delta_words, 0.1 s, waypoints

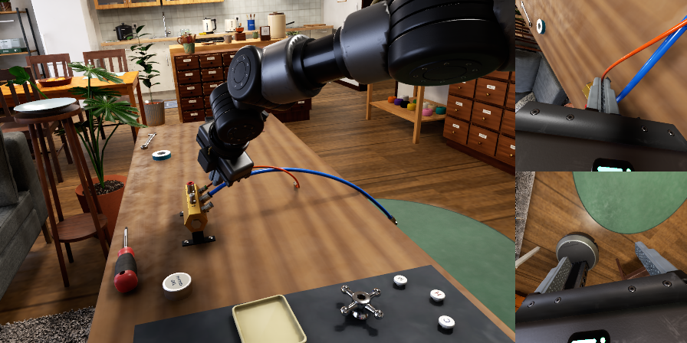R 605 82 1096, 0 100 0, 54 0 84, 110. L -100 296 694, -28 75 59, 52 64 -57, 3. Camera 379, -2 38 92, 100 6 0

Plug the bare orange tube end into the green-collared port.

R right 0 L left 2 down 2 tipaway 0 close 3
